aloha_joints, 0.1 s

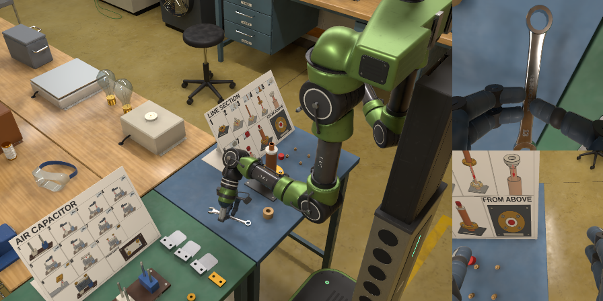R joints 35 -10 116 55 -102 49, 471 -319 1082, 63 6 -77, 9 -100 0, 126, tips 0 -75 145, 12 74 146, -12 74 147. L joints -3 -7 97 -39 -100 -76, 394 275 930, 0 0 -100, -26 97 0, 4, tips 0 11 129, 12 -10 131, -12 -11 131. Torso joints 830. Base. Camera -354 1051 2200, 52 -54 -66, -74 -67 -4
[-0.045, -0.131, 1.689, -0.677, -1.753, -1.326, 0.03, 0.000, 0.011, 0.129, 0.012, -0.010, 0.131, -0.012, -0.011, 0.131, 0.619, -0.172, 2.023, 0.968, -1.783, 0.852, 1.00, 0.000, -0.075, 0.145, 0.012, 0.074, 0.146, -0.012, 0.074, 0.147, 0.830, 0.000, 0.000, 0.000]

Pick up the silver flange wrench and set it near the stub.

[-0.048, -0.135, 1.770, -0.687, -1.815, -1.373, 0.00, 0.000, -0.003, 0.119, 0.012, 0.003, 0.123, -0.012, 0.000, 0.124, 0.619, -0.172, 2.023, 0.968, -1.783, 0.852, 1.00, 0.000, -0.076, 0.145, 0.012, 0.074, 0.146, -0.012, 0.074, 0.146, 0.830, 0.000, 0.000, 0.000]
